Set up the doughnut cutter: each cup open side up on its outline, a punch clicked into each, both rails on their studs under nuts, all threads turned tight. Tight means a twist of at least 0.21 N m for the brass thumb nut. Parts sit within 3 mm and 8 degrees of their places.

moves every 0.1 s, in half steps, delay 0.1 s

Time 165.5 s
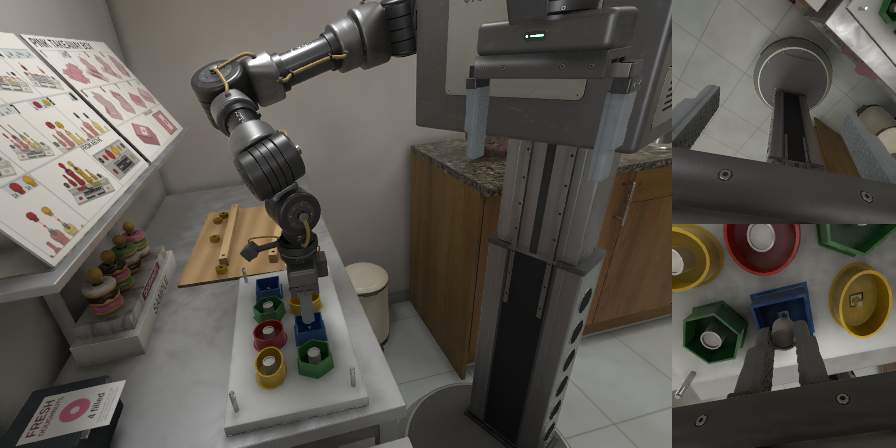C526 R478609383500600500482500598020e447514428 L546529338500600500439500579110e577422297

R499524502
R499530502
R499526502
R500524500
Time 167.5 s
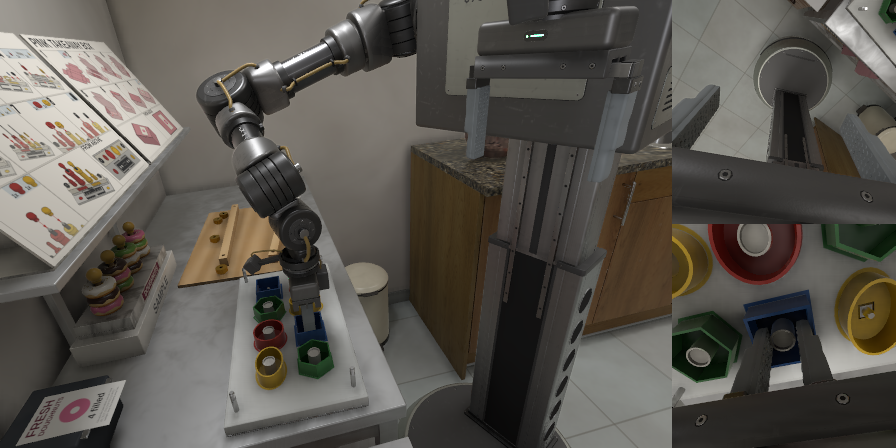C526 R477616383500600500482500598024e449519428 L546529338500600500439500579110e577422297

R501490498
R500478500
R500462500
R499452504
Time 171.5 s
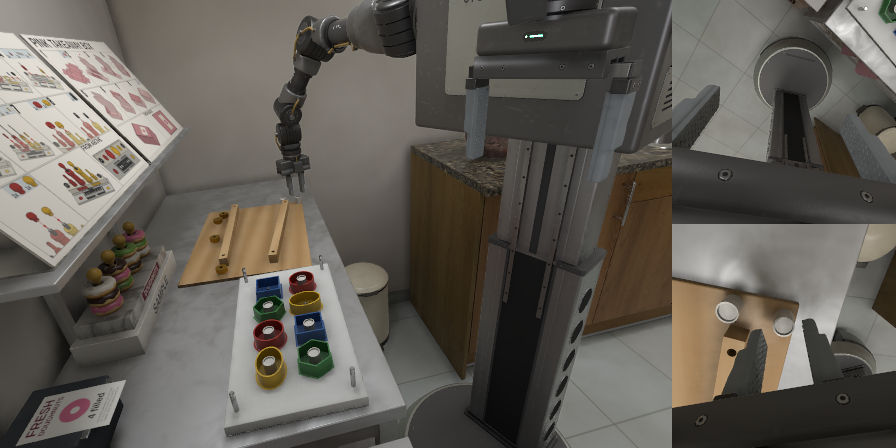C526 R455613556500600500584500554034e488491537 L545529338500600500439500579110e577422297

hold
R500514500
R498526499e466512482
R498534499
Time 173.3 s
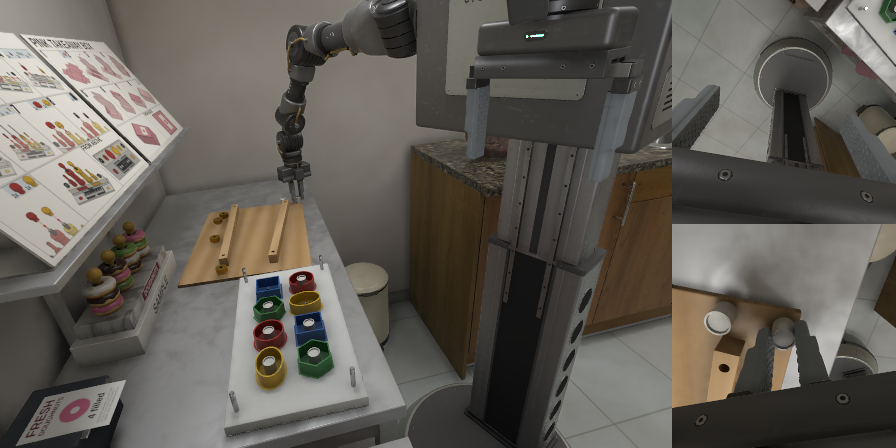C526 R455619556500600500584500554020e481495533 L546529338500600500439500579110e577423297

R501440498
R502434488
R500440469500502500500
R503458437500504500500
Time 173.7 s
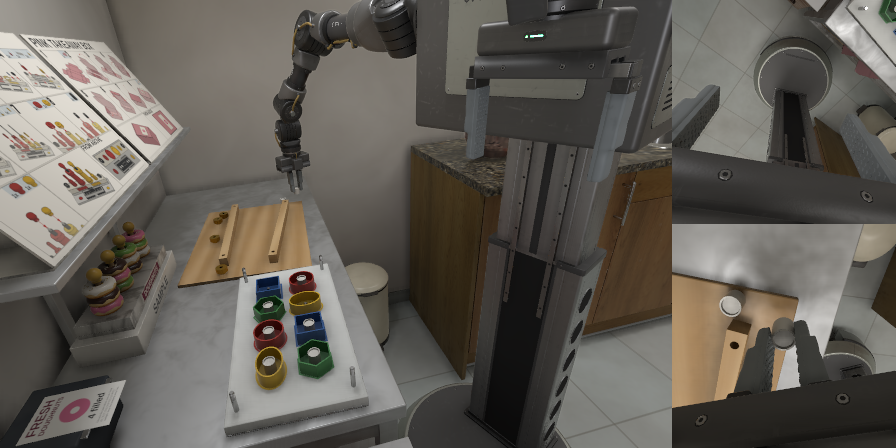C526 R455609556500600500584500554020e488486537 L546529338500600500439500579110e577422297

R503474406498508499500
R506490385498508499500
R505496379500508500500
R505500373500508500500
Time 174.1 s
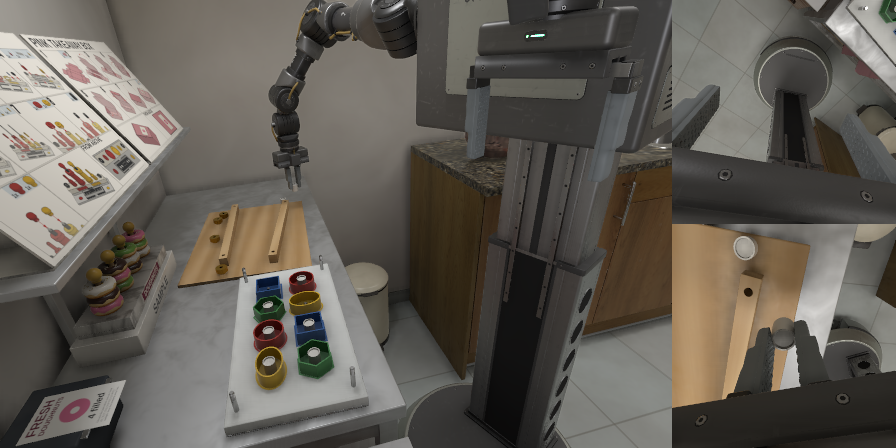C526 R456603540500600500586500551020e492481539 L546529338500600500439500579110e577422297

R505500373500510500500
R505500373498510499500
R505500373498510499500
R506500375498510499500
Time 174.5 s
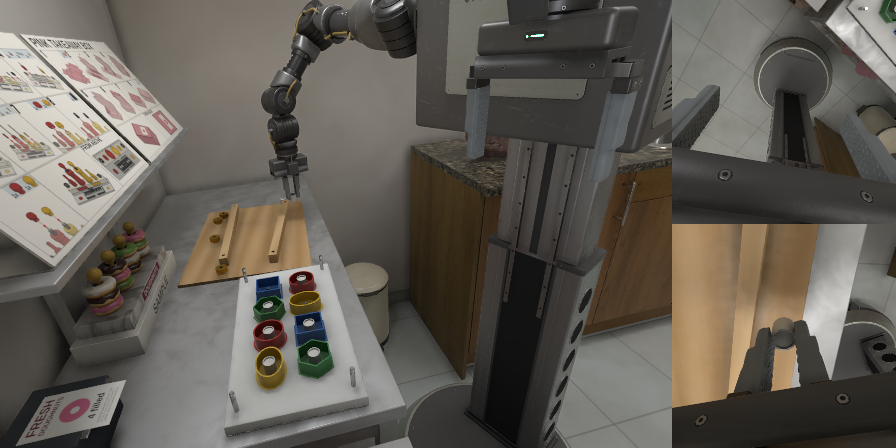C526 R457603516500600500589500546020e488484537 L546529338500600500439500579110e577422297

R506502375500508500500
R506500375500508500500
R506500375500508500500
R507500373500510500500
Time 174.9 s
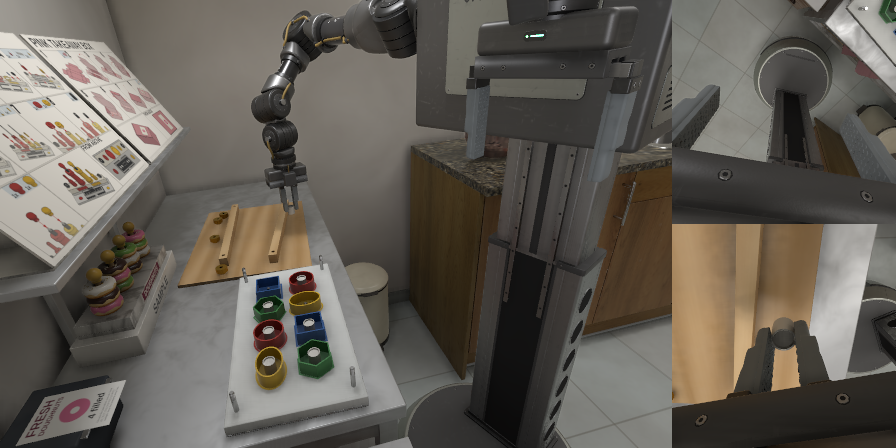C526 R458603492500600500592500540020e478490531 L546529338500600500439500579110e577422297

R509500374500510500500
R512500374500510500500
R513500375500508500500e427548410
R516500375498508499500e427540397
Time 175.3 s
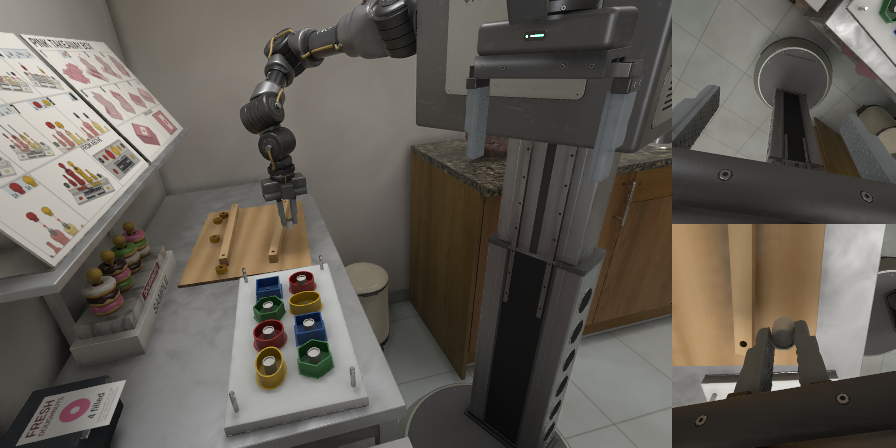C526 R460603468500600500594500534020e466500519 L546529338500600500439500579110e577422297

R516500375500510500500e427534384
R520500376500510500500
R522500375500510500500
R525500374500510500500e450524361
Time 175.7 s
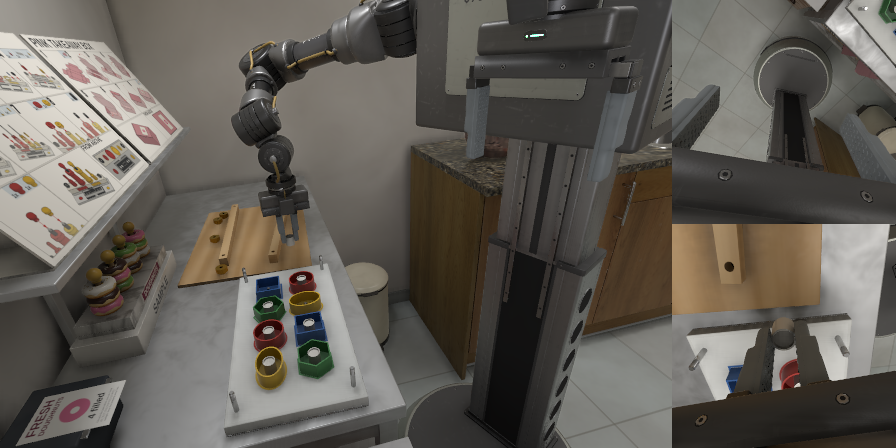C526 R463603444500600500596500529020e452508498 L546529338500600500439500579110e577422297

R527500374500510500500e454508349
R532500378500508500500e464496347
R535502381500508500500e476490349
R533510392500508500500e490500366
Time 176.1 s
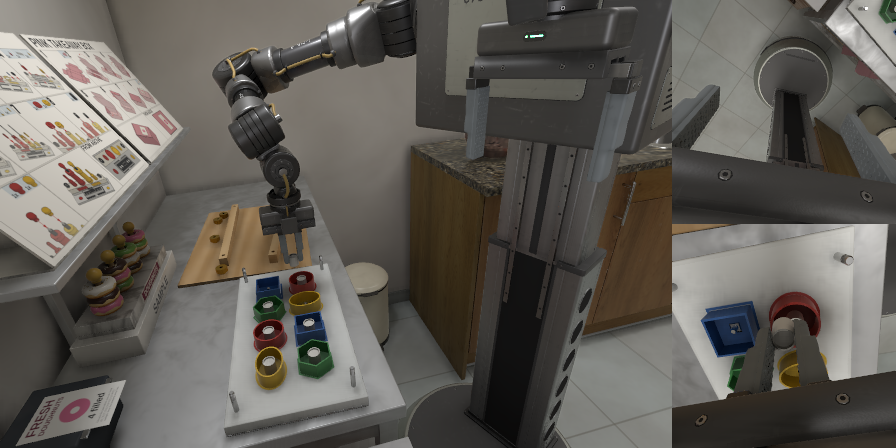C526 R468603420500600500597500523020e443511470 L546529338500600500439500579110e577422297

R526520413500508500500e501510393
R518528442
R510528469
R503518490
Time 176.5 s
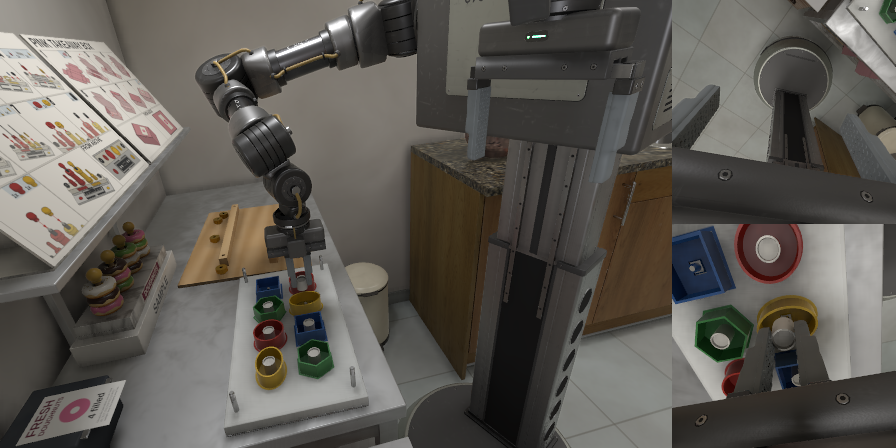C526 R474606403500600501598500518020e443512448 L546529338500600500439500579110e577422297

R501508498
hold
hold
hold
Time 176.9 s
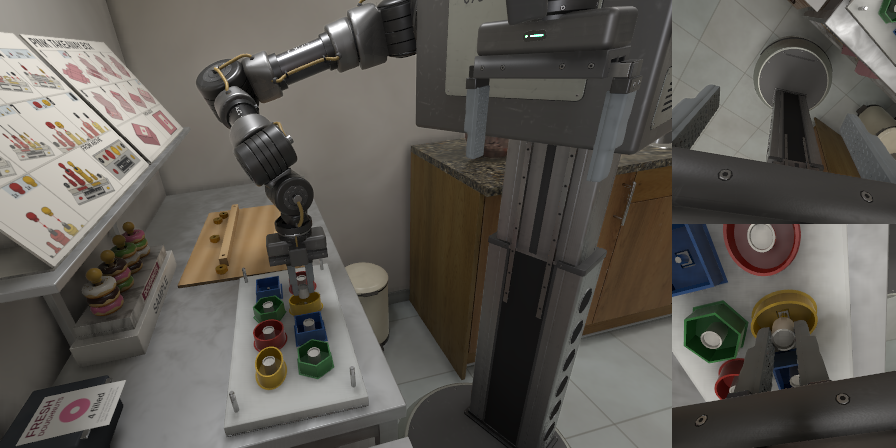C526 R474609401500600500598500518020e443514447 L546529338500600500439500579110e577422297

R500512500
R500524500
R502532501
R500528500
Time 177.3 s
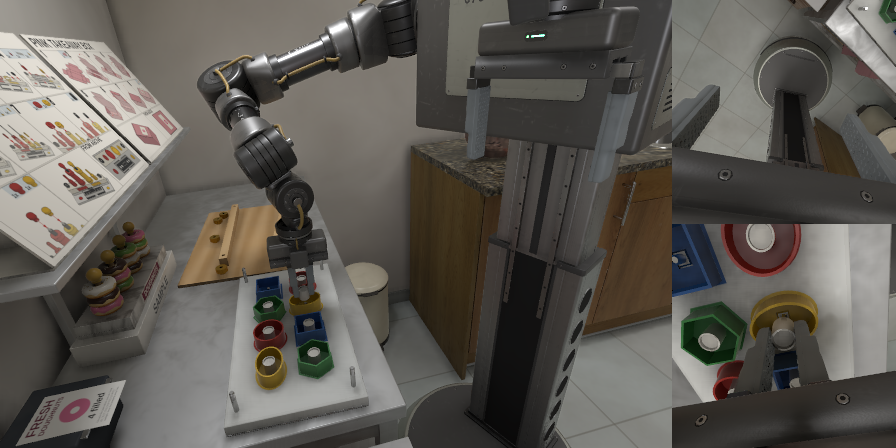C526 R474611401500600500598500518020e444515447 L546529338500600500439500579110e577422297

R500524500
R500522500
R502522501
R500520500
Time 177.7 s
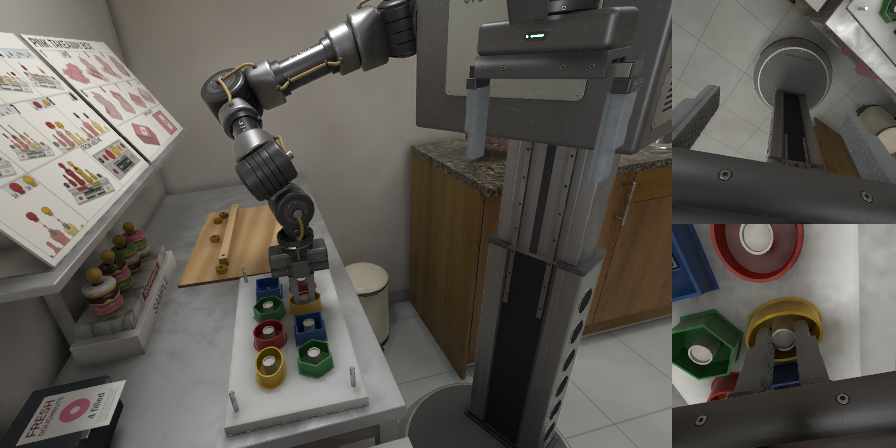C526 R474616401500600500598500518020e445519447 L546529338500600500439500579110e577422297

R500522500
hold
hold
R502510501
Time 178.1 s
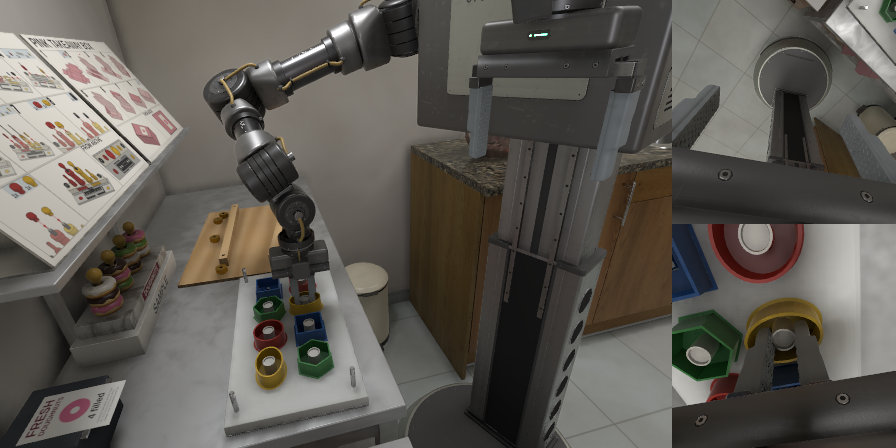C526 R474616401499600500598501518020e445519447 L546529338500600500439500579110e577422297

R500500503
R500498503
hold
hold
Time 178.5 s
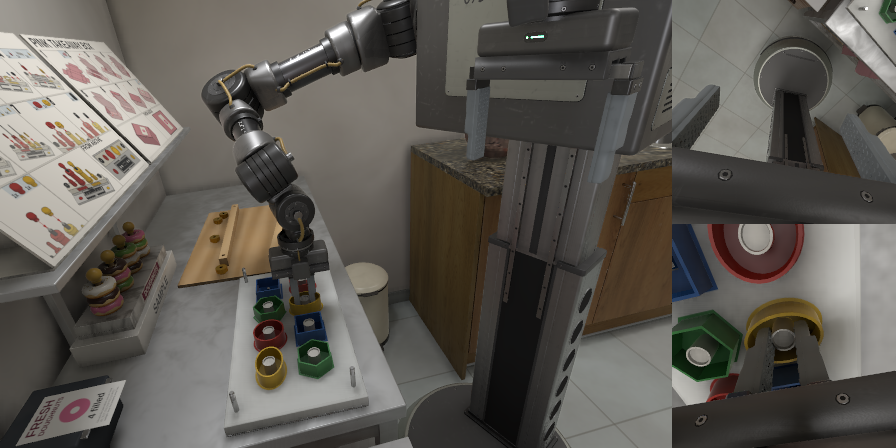C526 R474616401500600500598500518020e445519447 L545529338500600500439500579110e577423297

R500496500500502500510
R500496500500502500504
hold
hold
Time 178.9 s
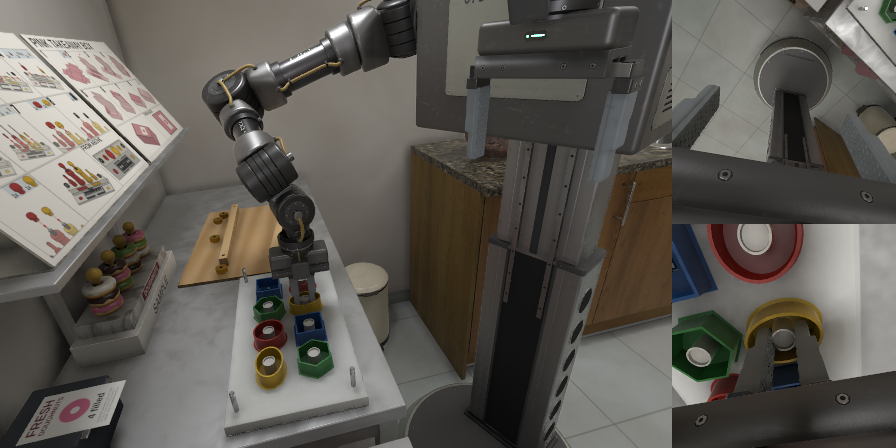C526 R474616401500600500598500517021e445519447 L546529338500600500439500579110e577422297

hold
R502500501
hold
hold
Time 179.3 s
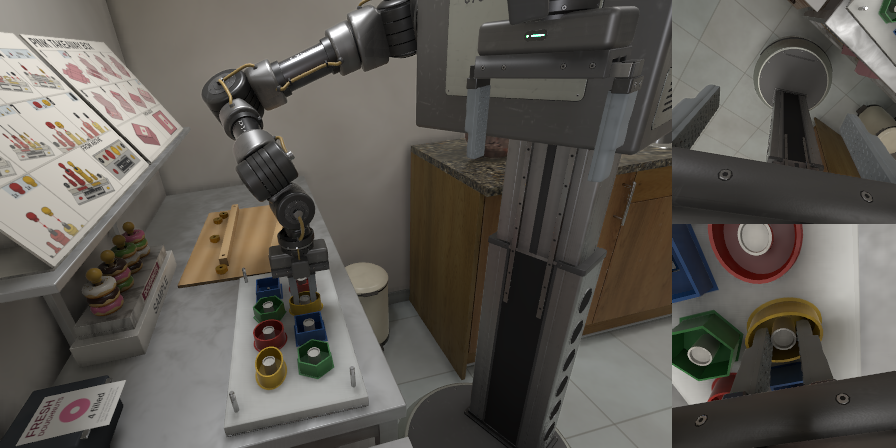C526 R474616401500600500598500517024e445519447 L546529338500600500439500579110e577422297

R500498500
R500490500
R500478500
R500462500
R499452504
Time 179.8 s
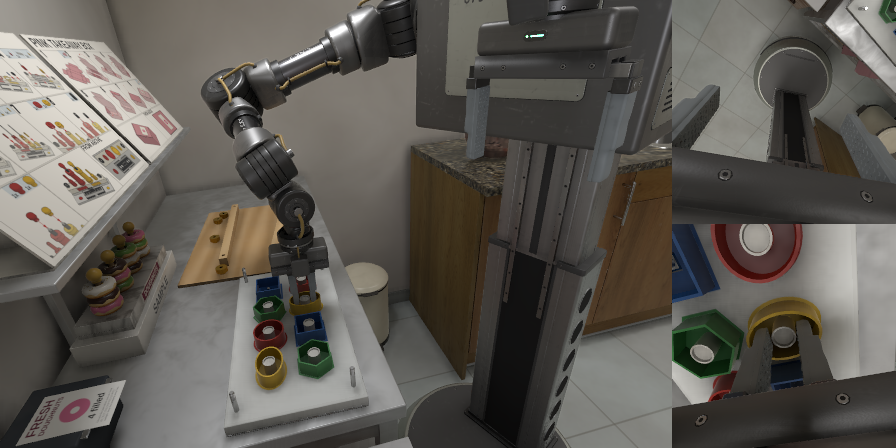C526 R474614401500600500598500517024e444518447 L546529338500600500439500579110e577422297

R494458526
R489474556501498498509e492472553
R482490590
R478496610
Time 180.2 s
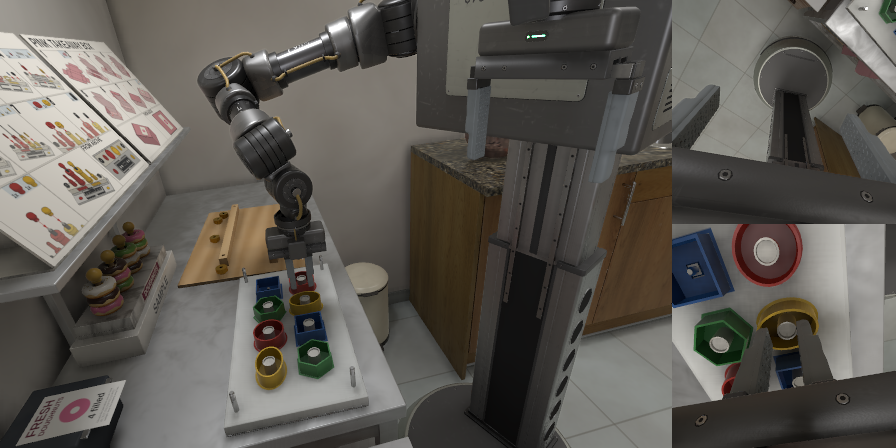C526 R473606406500600500598500518025e443512452 L546529338500600500439500579110e577422297

R475500623
R475500623500498500500
R476500621
R476500621
